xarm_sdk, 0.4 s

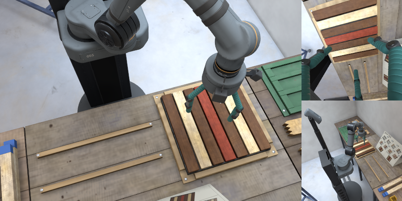R 456 293 173, 0 -1 -100, 87 49 0, 128. Camera 771 11 918, -46 13 -88, 29 96 -1
arm.set_servo_cartesian([455.7, 293.1, 173.2, -179.9, 0.4, 119.2])
arm.set_gripper_position(850)

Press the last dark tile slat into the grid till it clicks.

arm.set_servo_cartesian([455.9, 300.2, 176.3, -180.0, 0.2, 119.2])
